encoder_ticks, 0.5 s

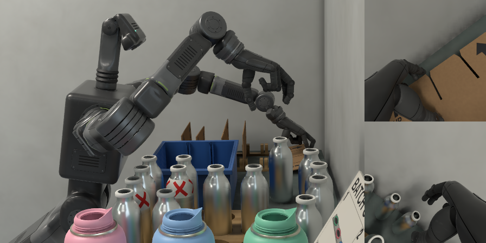R joints 133 68 -80 105 -96 88 -144, 500 -341 1124, 18 0 -98, 98 0 18, 63, tips 15 8 124, 24 86 126, 6 86 125, -10 40 66, -21 39 59. L joints 113 51 -125 66 106 -34 5, 671 408 788, 0 -1 -100, -99 12 0, 87, tips 19 6 125, 22 -102 125, 5 -91 112, -9 -33 67, -26 -32 62. Torso joints 170. Base. Camera 350 -1741 1384, -4 98 -21, 100 3 -5
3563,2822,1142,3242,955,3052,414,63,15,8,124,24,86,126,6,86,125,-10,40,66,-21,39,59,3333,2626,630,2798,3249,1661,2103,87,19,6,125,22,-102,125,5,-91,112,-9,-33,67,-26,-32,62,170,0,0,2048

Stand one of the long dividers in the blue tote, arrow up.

3563,2822,1142,3242,955,3052,415,63,15,7,124,24,85,126,6,87,125,-10,40,66,-21,39,60,3333,2626,627,2799,3247,1660,2106,80,15,6,124,22,-93,128,5,-84,111,-10,-33,68,-27,-32,63,170,0,0,2048
